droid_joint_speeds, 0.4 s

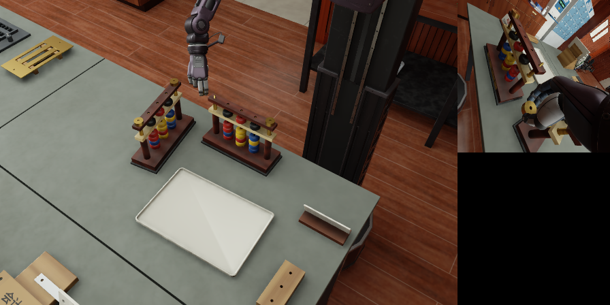R joints -30 61 -6 92 97 -30 -63, 296 -364 148, 0 0 -100, 78 63 0, 21, tips 13 22 104, 20 55 105, 5 55 105, -8 35 47, -18 35 43. Torso joints 922. Base. Camera 1102 363 1061, -52 -41 -75, -60 80 -1

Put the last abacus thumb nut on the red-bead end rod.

[-0.25, 0.40, 0.31, 0.46, 0.17, -0.27, -0.07, 0.94, -0.001, 0.000, -0.001, 0.001, 0.003, 0.000, 0.000, 0.000, 0.000, -0.002, 0.003, 0.000, -0.001, 0.003, -0.002, 0.000, 0.000, 0.000, 0.000]
